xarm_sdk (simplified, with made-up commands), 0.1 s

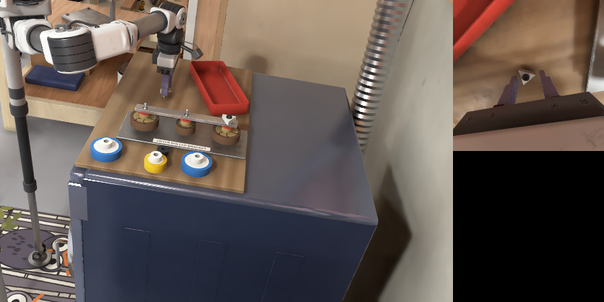R 623 50 41, 0 0 -100, -1 -100 0, 43. Base. Camera 784 -1221 773, 3 81 -59, 99 7 15
arm.set_servo_cartesian([622.6, 49.5, 41.3, 179.8, -0.3, -0.7])
arm.set_gripper_position(334)
base.move(0.0, 0.0, 0.0)

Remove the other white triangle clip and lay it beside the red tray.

arm.set_servo_cartesian([635.2, 35.8, 68.3, 179.8, -0.2, -0.7])
base.move(-0.1, -0.2, 0.0)
